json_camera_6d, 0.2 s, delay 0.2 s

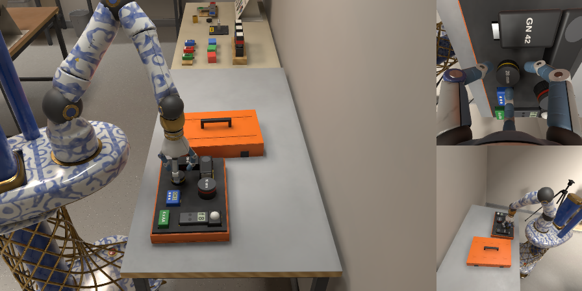R -132 87 1239, 2 79 61, 87 29 -41, 61, tips 0 -39 146, 33 19 146, -33 19 146. Base. Camera 916, -2 -79 -62
{"arm": {"position": [-0.132, 0.087, 1.239], "rotation": [0.499, -0.537, 0.680, 0.866, 0.291, -0.406], "gripper": 0.061, "thumb": [0.000, -0.039, 0.146], "index": [0.033, 0.019, 0.146], "middle": [-0.033, 0.019, 0.146]}, "base": [0.000, 0.000, 0.000]}

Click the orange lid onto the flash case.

{"arm": {"position": [-0.097, 0.007, 1.275], "rotation": [0.706, -0.442, 0.553, 0.708, 0.421, -0.567], "gripper": 0.071, "thumb": [0.000, -0.044, 0.147], "index": [0.037, 0.022, 0.146], "middle": [-0.038, 0.022, 0.147]}, "base": [0.000, 0.000, 0.000]}
